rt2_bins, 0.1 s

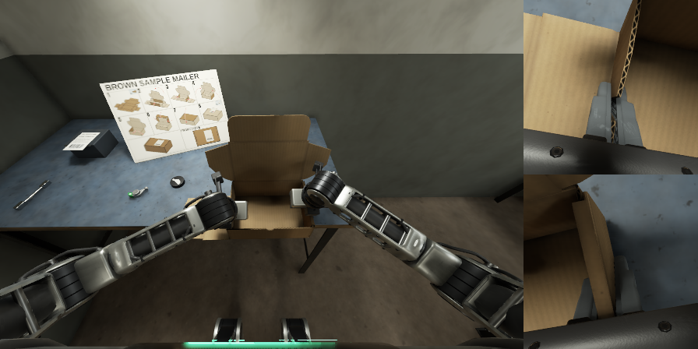R 423 -136 22, 37 1 -93, 1 -100 0, 9. L 399 93 26, 50 1 -87, 2 -100 0, 2. Base. Head 0 49. Camera 117 0 519, 66 0 -75, 0 -100 0

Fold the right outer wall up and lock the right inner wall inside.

0 128 128 128 128 128 128 236 128 128 127 128 132 129 254 128 128 128 128 128
